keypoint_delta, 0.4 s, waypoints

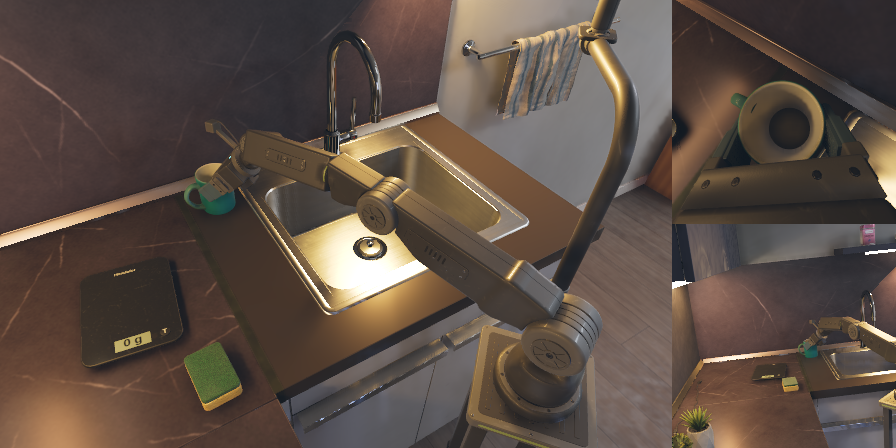R -270 658 871, -72 66 21, 28 0 96, 78. Camera 899, 0 67 74, 100 0 0

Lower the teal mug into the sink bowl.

R521458494501501530513502505
